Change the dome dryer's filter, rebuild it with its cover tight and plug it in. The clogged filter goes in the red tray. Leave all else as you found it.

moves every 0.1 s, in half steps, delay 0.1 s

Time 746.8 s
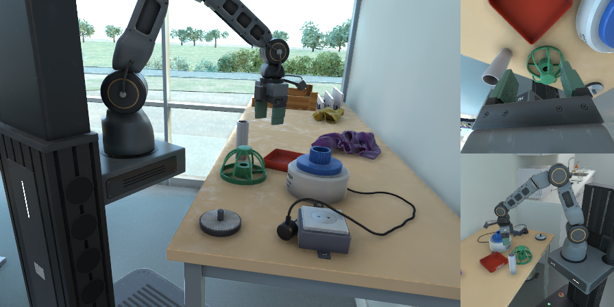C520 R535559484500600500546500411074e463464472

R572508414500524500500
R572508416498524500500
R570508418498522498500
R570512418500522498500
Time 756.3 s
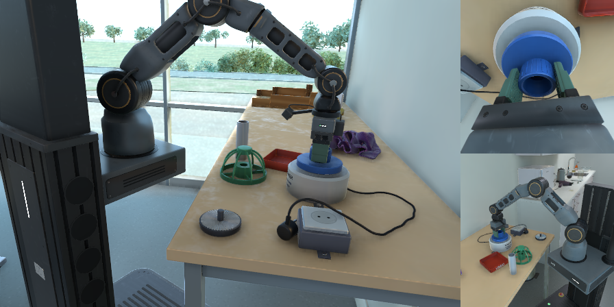C520 R565573449501600501526499597054e491483459

R500496500498390500500
R500496500498392500500
R500496500498392500500
R500496500498390500500
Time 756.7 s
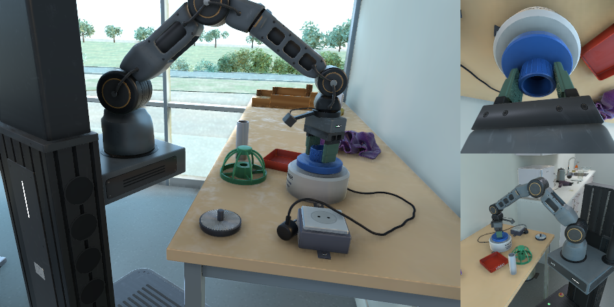C520 R565573450500600501441499581054e491483459

R500496500498392500500
R500496500498392500500
R500496500498392498500
R500496500498392498500
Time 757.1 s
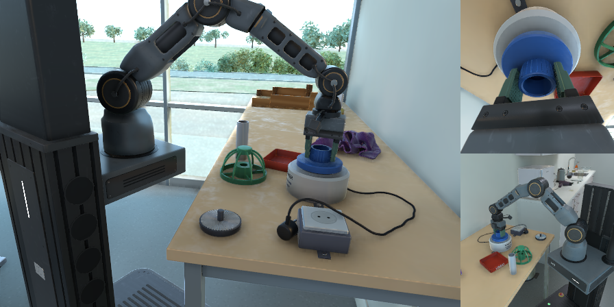C520 R565573450500600501401499514054e491483459

R500496500498390498500
R500498500498390498500
R500498500498392498500
R500496500498398498500
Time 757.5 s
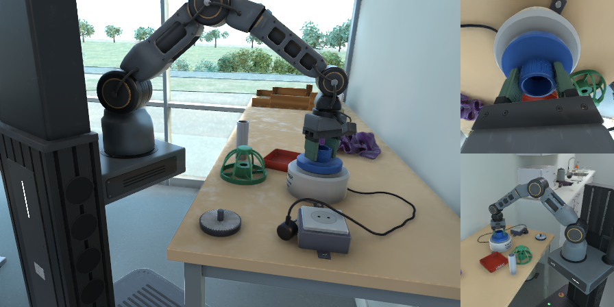C520 R565573449499600501421500439054e491483459

R500492500498420498500
R500490500500448500500
R500492500500474500500
hold
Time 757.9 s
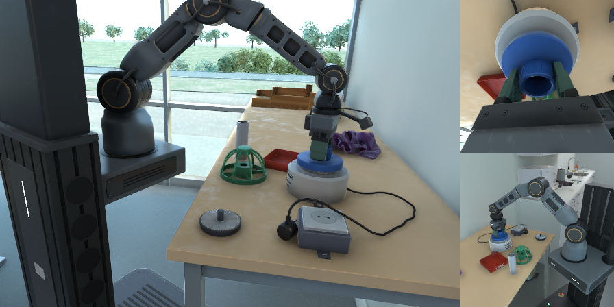C520 R565571450500600500460500408054e490482459

hold
hold
R498486500
R496472498
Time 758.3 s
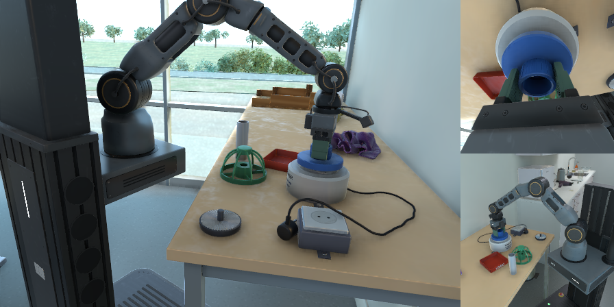C520 R565570450500600500462500408054e490482459

R481464492500504500500
R458468482500508500500
R428484469500514500500
R407504459500518502500
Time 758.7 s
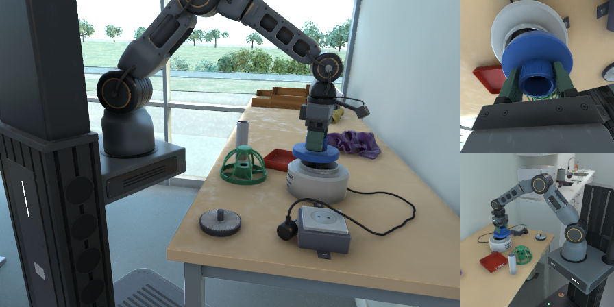C520 R559564447501600499458500409054e485478459

R399518456500518502500
R397522456500518502500
R401530458500520500500
R407542459500520500500
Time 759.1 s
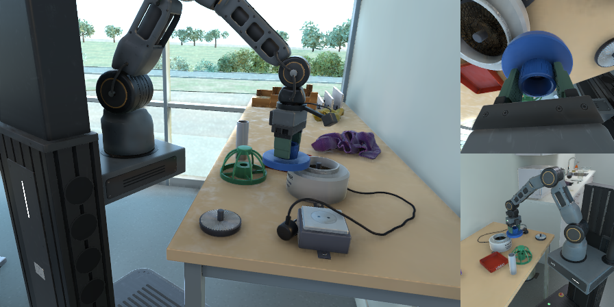C520 R535569437500600500445500417054e471468456

R420562464500520500500
R437576472500518500500
R460580484500516502500
R481568492500512502500
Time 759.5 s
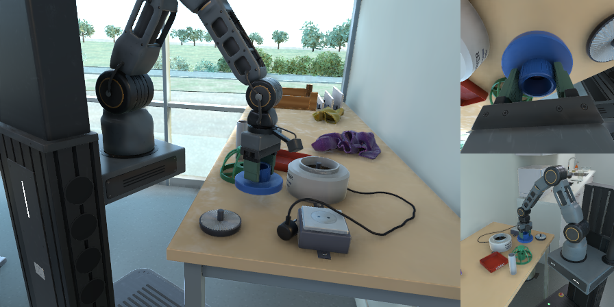C520 R522582431500600500435500424054e470468453

R496548496
R500530498
R500514500
hold
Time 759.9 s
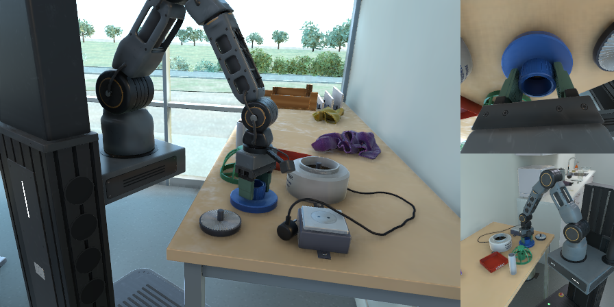C520 R521592430500600500432500427054e476473449

hold
R500502500500500498513
hold
hold
hold
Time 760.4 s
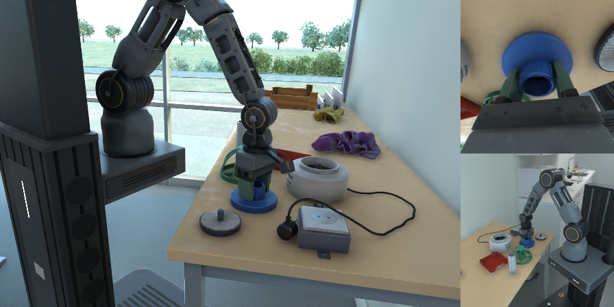C520 R521592430500600500432500427054e476473449

hold
hold
R500492500
R500480500
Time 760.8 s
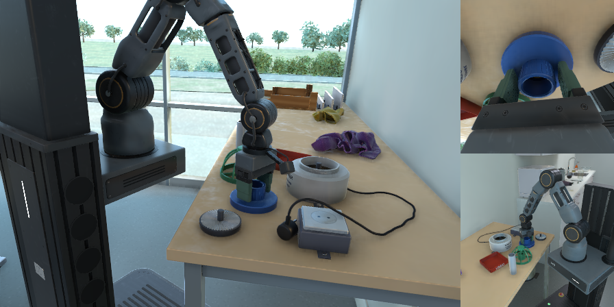C520 R521592430500600500432500427067e476473449

R504458502
R508434503
R530428513500494500467
R563444528500488500500
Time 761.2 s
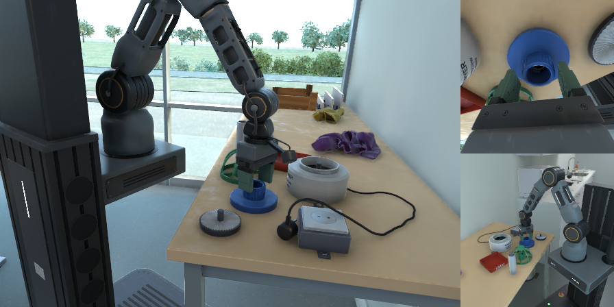C520 R522581431501600500432500426067e470468453

R591462541500484502500
R601472544500484502500
R599474544500484500500
R601476544500484498500
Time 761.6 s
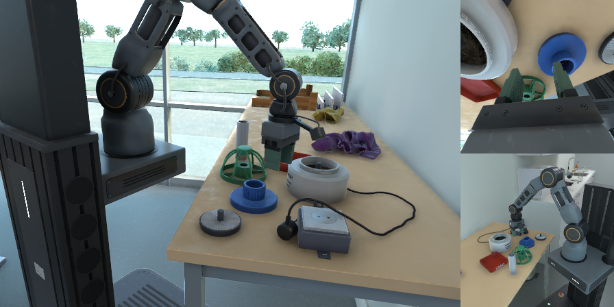C520 R541573439499600500441500419043e478472456

R599488544500484498500
R597504542500484500500
R576524534500486500500
R542544518500490498500
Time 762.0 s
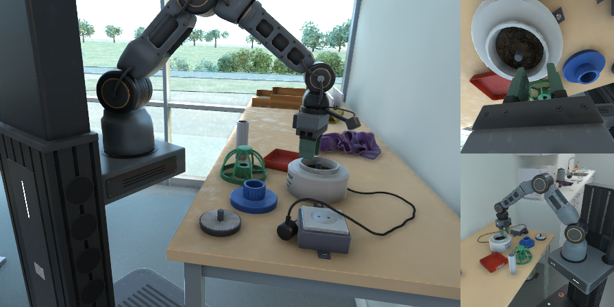C520 R561572448499600500451499413034e490482459

R515548507502496498476
R504542502
R502528500
hold
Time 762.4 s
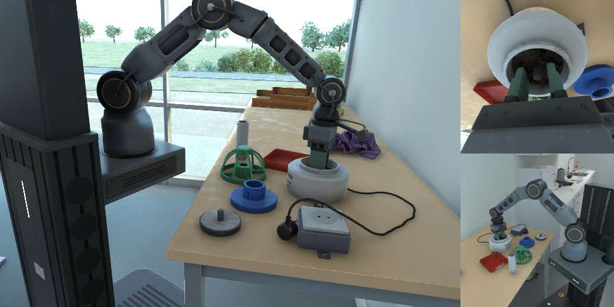C520 R565581450500600500453500412034e494486459

hold
hold
hold
hold
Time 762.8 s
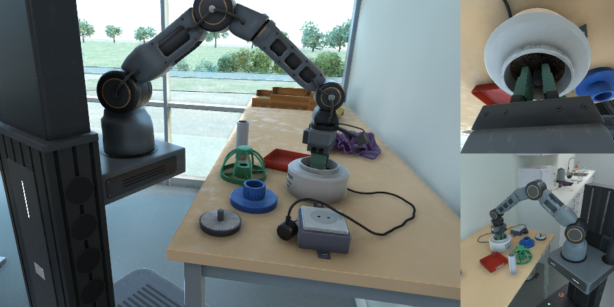C520 R565582450500600500453500412014e494486459

hold
R500490500
R500476500500498500497
R500452500500498500497
R500436500500500500497
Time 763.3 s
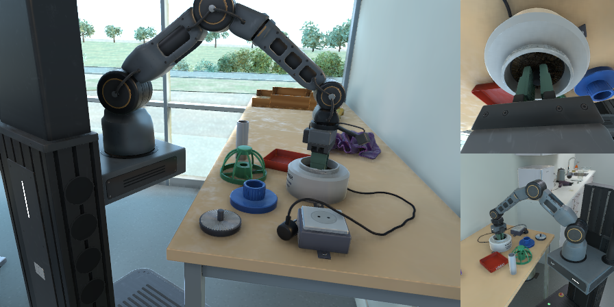C520 R565579449500600500454500411013e493485459

R498424504500500498497
R497424512500496498497
R488446541500490500497
R483486572500486502497
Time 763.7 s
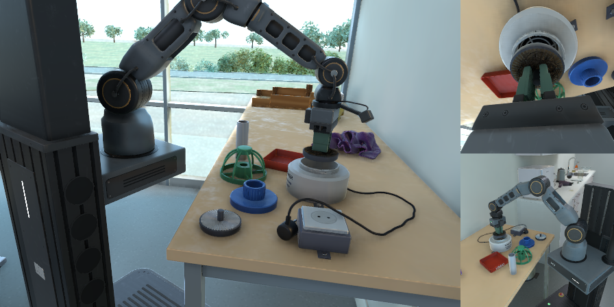C520 R564566451501600500455500411013e488480460

R479512591500484502497
R476524595500482500497
R476530595500482500497
R477536593500482500497
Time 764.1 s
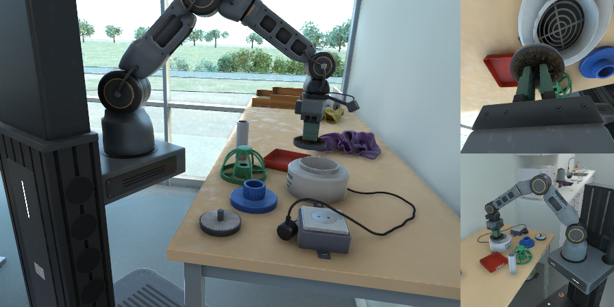C520 R560566468500600500466500406013e485477467

R479544589500482500497
R479552585500482500497
R482562574500482500497
R486570560502482500497
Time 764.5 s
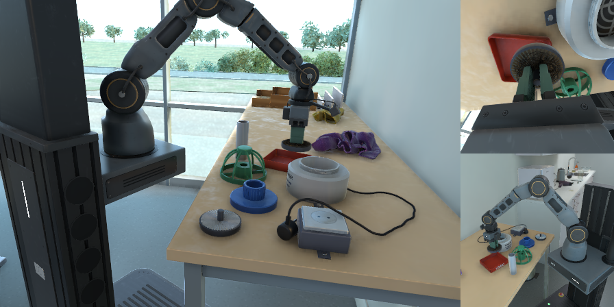C520 R555577489500600499480499402013e487479477

R492566535502486500497
R496554517500492500497
R498540504500496500497
R500526500500498500506
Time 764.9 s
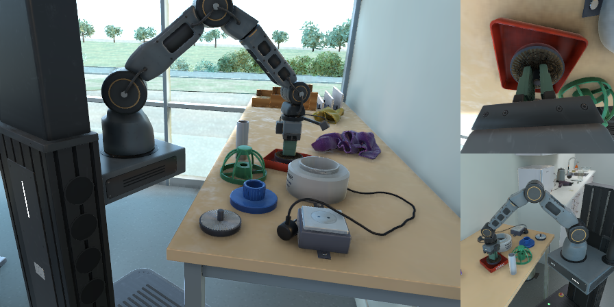C520 R553590495500600499488499401013e492485481

R500512498
hold
hold
R500502500500500500514
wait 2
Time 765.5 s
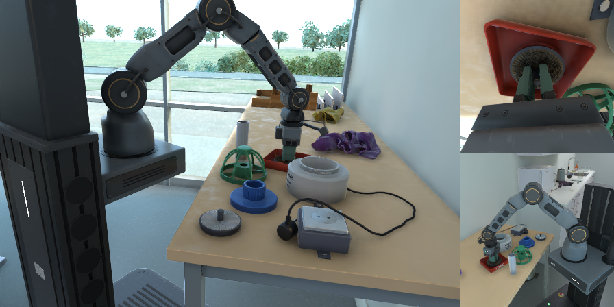C520 R553592495500600500489500401013e492485481

hold
hold
hold
hold
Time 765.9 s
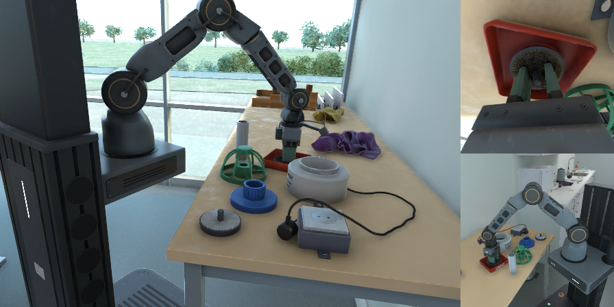C520 R553592495500600500489500401027e492486481

hold
R500494500500500500507
R500480500
R498460496500502500500
R493436491500506500500
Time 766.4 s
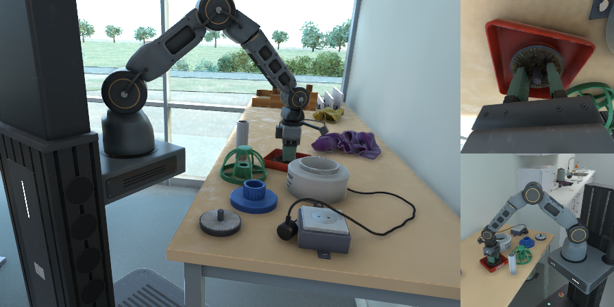C520 R553589495500600500489500401034e490483480

R481434468500512500500
R465454435500522500500
R451480413500528500500
R446494405500528500500
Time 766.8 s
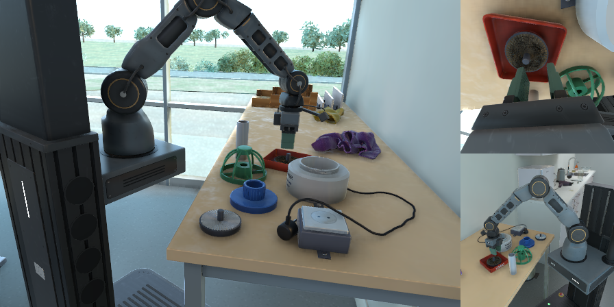C520 R549579488501600500480500402034e484476476

R446500405500528502500
R446502405500530502500
R446502405498530500500
R444502403498530500500
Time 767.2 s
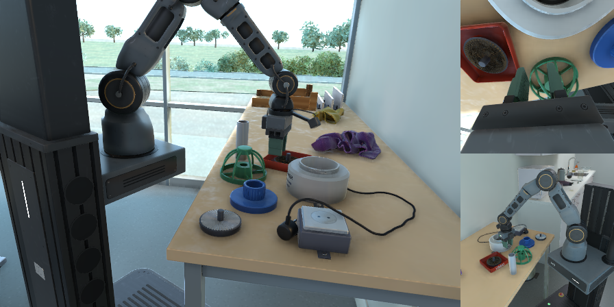C520 R537578466500600501457501410034e474469465

R446502403500530500500
R446502403500528500500
R446502405498528500500
R446502405498530502500
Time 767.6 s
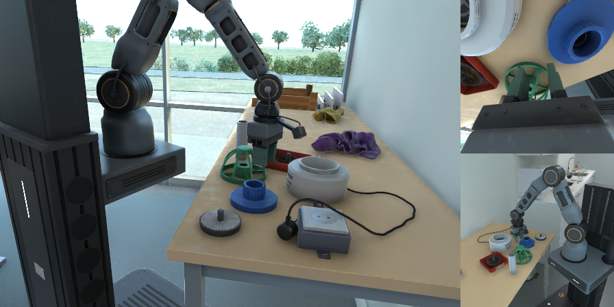C520 R525578445501600500439501421034e468466458

R446502403500530502500
R446504403500528500500
R446504403498528500500
R446504403498530500500
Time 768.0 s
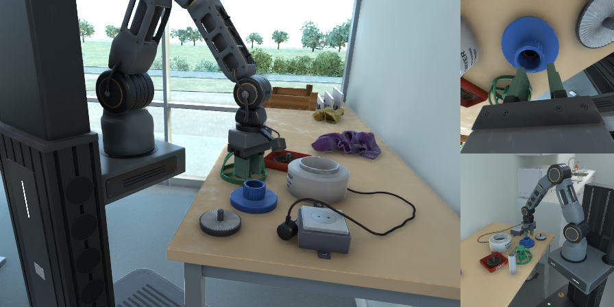C520 R514579425501600501423501436034e463466450

R448504407498528500500
R451506413498526502500
R461510430500522502500
R475512452500514500500
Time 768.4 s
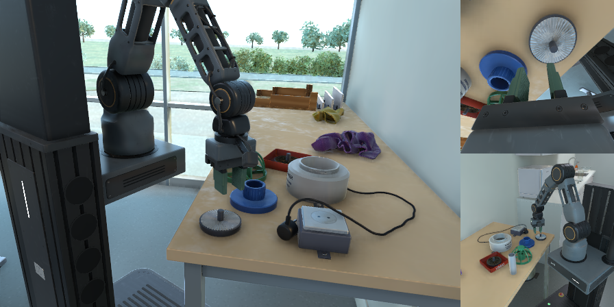C520 R503580407500600500412500453034e461467443

R487510475498508500500
R497504490
hold
hold
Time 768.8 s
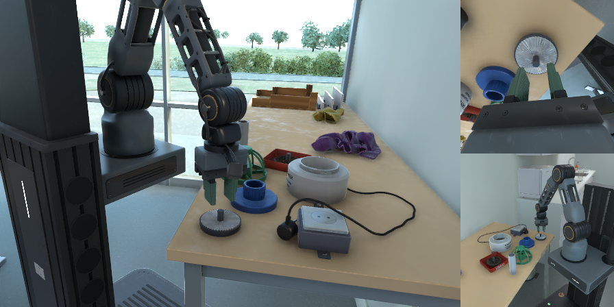C520 R500582402500600500410500457034e461468441

hold
R502510500
R502522500
R502538500
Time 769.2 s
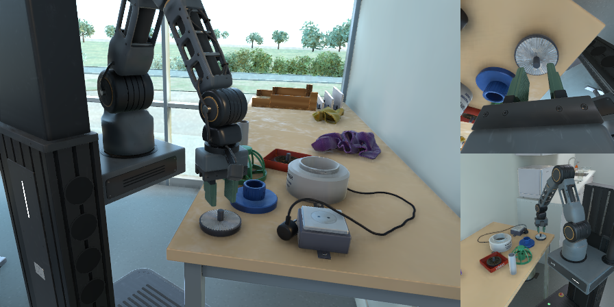C520 R501584402500600500410500457034e462469439

R502546500500500500476
R502540500
R500528500
R500514500
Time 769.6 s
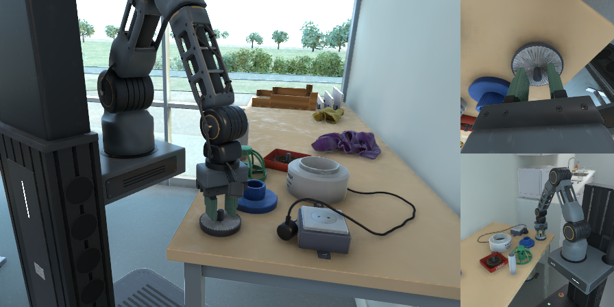C520 R501592402500600500410500457031e467472435

hold
R500500500
hold
hold
R500500500500500500497
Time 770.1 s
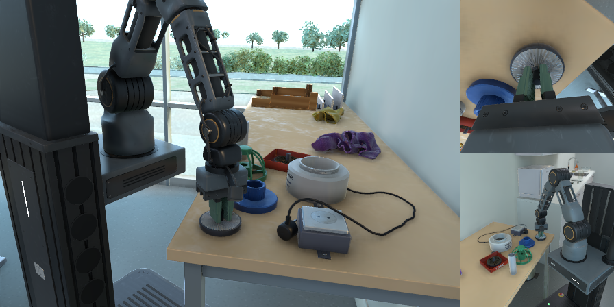C520 R501593402500600500410500457013e467473435

R500500500500500500497
R500500500500500500497
R500500500500500500506
R500498500
R500488500
R502474502500498500500
R511452509500492500500
R524436518500486500500
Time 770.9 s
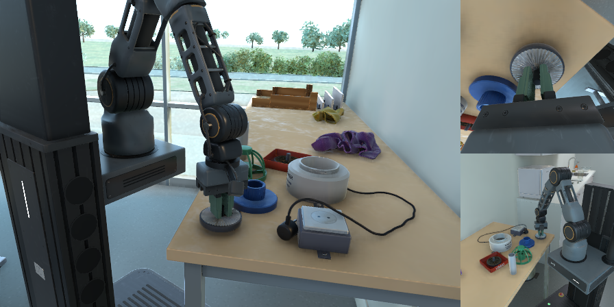C520 R502587403500600500411500455013e464470438

R548438535500482500500
R567450549502478500500
R578464558502476500500
R583472562500476500500
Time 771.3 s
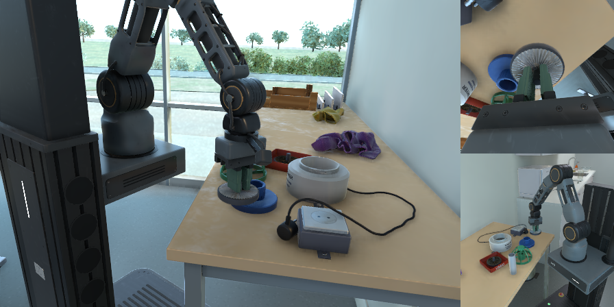C520 R514576412500600500419500442013e464467446

R585480562500478500500
R585482562500476500500
R583482562502476500500
R583480562502476500500
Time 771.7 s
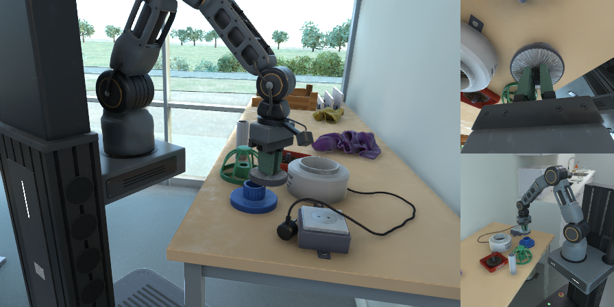C520 R530572423500600499428499430013e469469450

R585480562500476498500
R585482562500476498500
R585484564500476500500
R583486562502478500500
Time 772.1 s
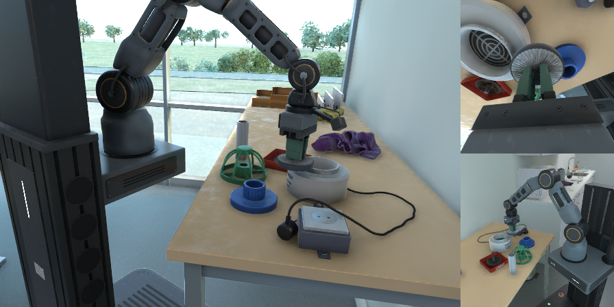C520 R547568437500600500442500419013e477472454

R576492556502478500500
R567502549500480498500
R546512535500486498500
R524516520500492500500
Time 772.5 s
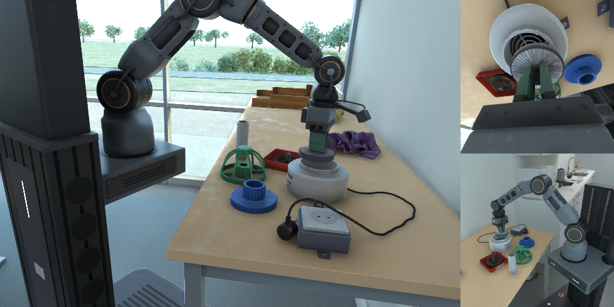C520 R564568449500600500456500410013e488480459

R509510505
hold
R500500500
hold
R500502500
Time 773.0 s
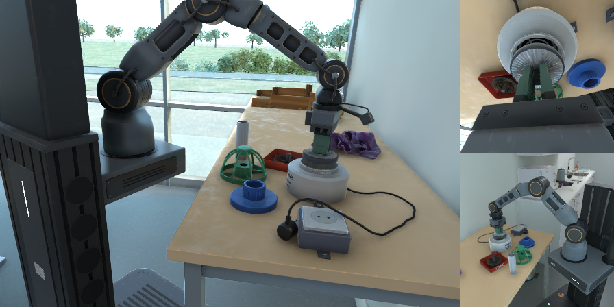C520 R565569450500600500457500410013e490482459

R500508500
R500518498
R500530498
R500538500
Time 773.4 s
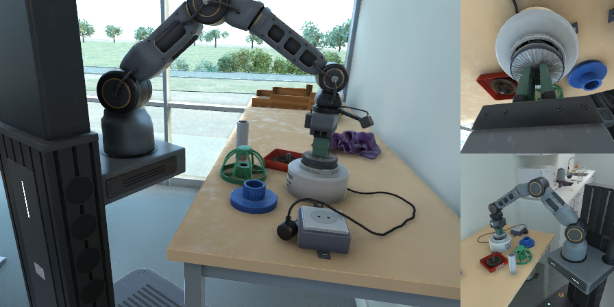C520 R565573449500600500457500410013e491483459

R500540500
R500536500
R500530500
R498522500
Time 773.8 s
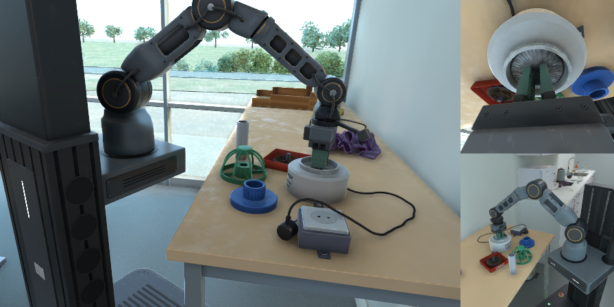C520 R565580449500600500457500410013e493485459

R498512500
hold
R500504500500500500500
hold
R500504500500500500514
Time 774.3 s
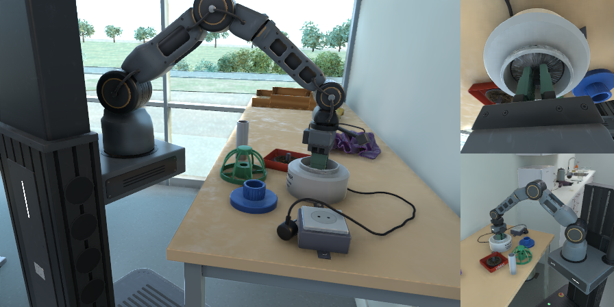C520 R565581449500600500457500410013e494486459

hold
hold
hold
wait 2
R500496500500500500540
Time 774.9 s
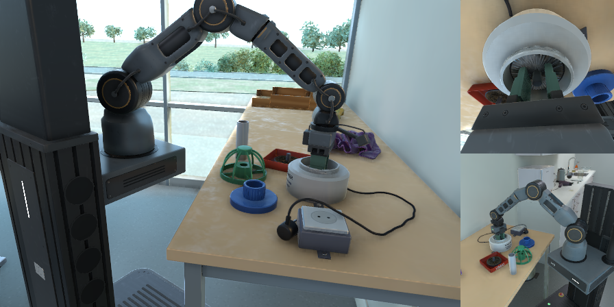C520 R565582449500600500457500410027e494487459

R500486500500500500540
R500472500500500500538
R494450497
R481436492500504500500
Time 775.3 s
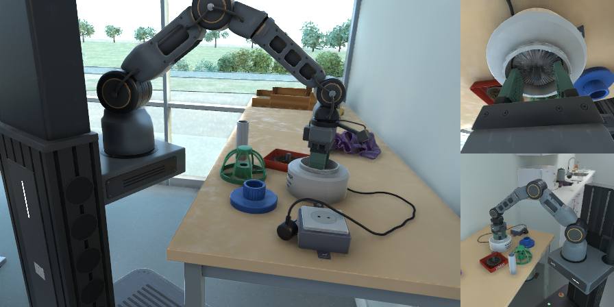C520 R564576449500600500457500410063e492484459

R447452477500508500500
R418482464500512500500
R403506458500514500500
R401516458500516500500
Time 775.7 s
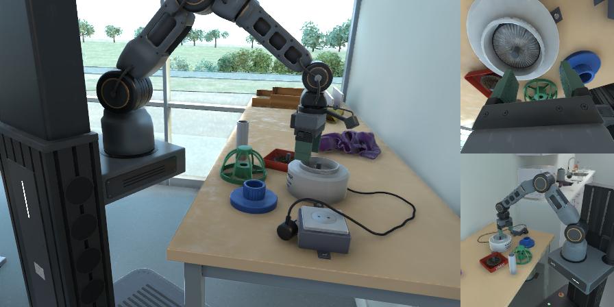C520 R549571443500600500450500414074e481474457

R401520458500514500500
R403520458500514500500
R410522461500514502500
R422522466500512502500
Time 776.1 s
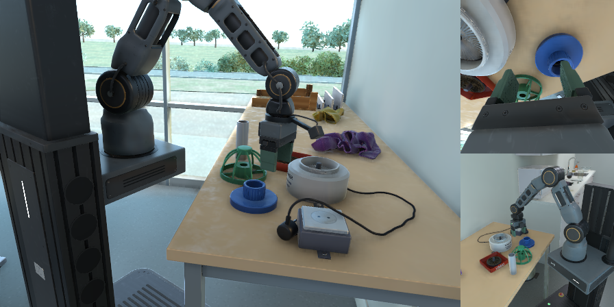C520 R529575434501600500441501419074e470468454

R445520476500508502500
R466516485500506500500
R485510493
hold
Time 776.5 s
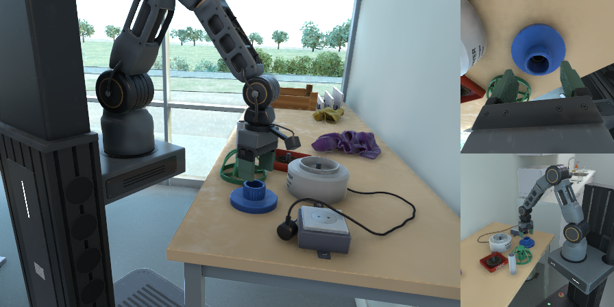C520 R521579430501600500437501422074e468467453

hold
hold
R500514502
R500528502
R500544500
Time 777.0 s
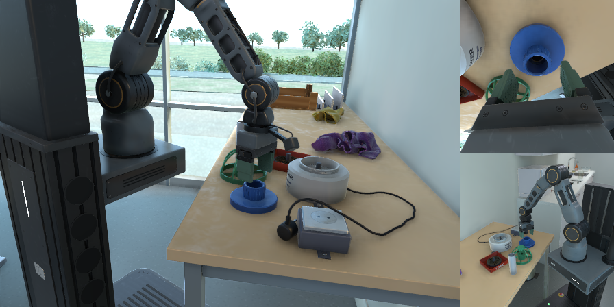C520 R521580430501600500437501422074e468467452

R500552500500500500460
R500546500500500500460
R500534500500500500460
R500518500500500500460
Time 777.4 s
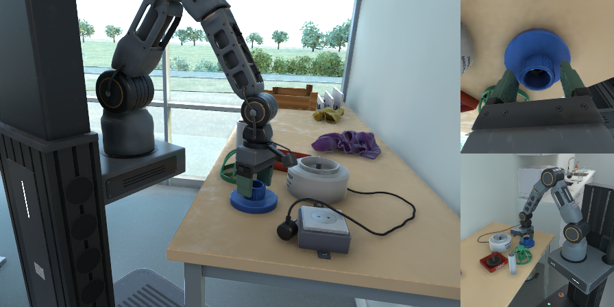C520 R521590430500600500437500422066e476472449

R500506500500500500460
R500500500500500500490
R500500500500500500490
R500500500500500500490
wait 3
R500486500500498500500
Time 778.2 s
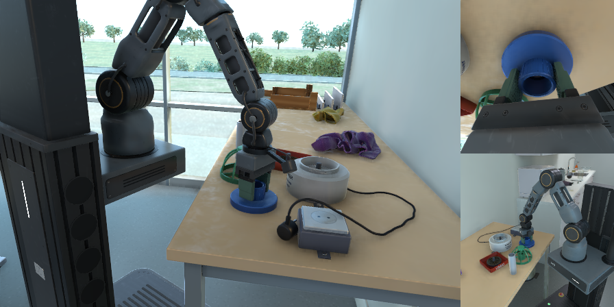C520 R521592430500600500437500422054e476473449

R502470502
R511442505498494500500
R521420508500490500500
R542412518500486500500
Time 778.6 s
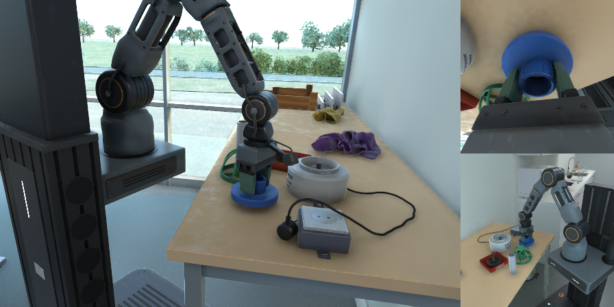C520 R522585431500600500439500421054e472470451

R563420528500486500500
R584442537500486500500
R595466540500486500500
R601484544500486500500
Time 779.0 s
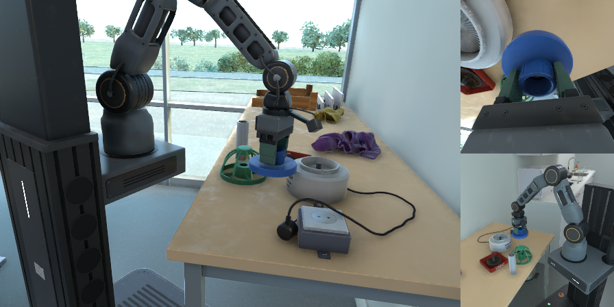C520 R534569436500600500447500415054e470468456

R603492546500486500500
R597498542500488500500
R588502537502488498500
R565506527502492498500
